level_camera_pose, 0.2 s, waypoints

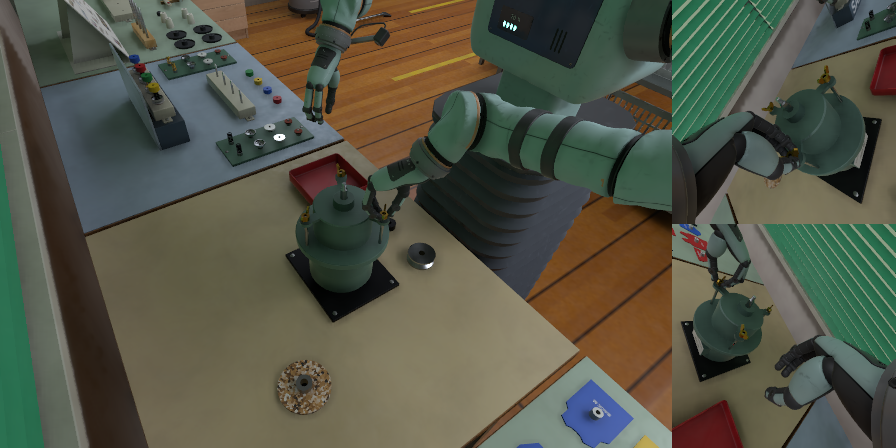R -18 420 688, 0 100 0, -53 0 -85, 24, tips 13 21 104, 20 58 106, 5 58 105. L 87 478 481, 0 100 0, 100 0 8, 6, tips 14 -29 104, 20 -47 105, 6 -48 105. Base. Camera 686, 1 73 69, 100 -2 0
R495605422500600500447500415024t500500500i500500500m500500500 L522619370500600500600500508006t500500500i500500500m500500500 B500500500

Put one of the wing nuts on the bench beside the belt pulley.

R495605422500600500447500415025i500499500m500501500 L522619370500600500599500515000t501490497i499505498m500506497
